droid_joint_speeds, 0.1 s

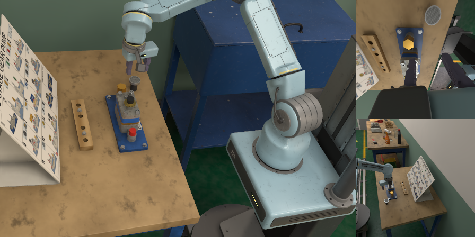R joints -105 -50 -115 98 -71 77 60, 485 -300 142, 0 0 -100, -97 -23 0, 49. Torso joints 524. Camera 821 788 1071, -32 -65 -69, -94 28 17

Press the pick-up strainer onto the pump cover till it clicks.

[0.18, -0.26, -0.13, -0.08, -0.12, -0.16, -0.44, 0.32, 0.001]
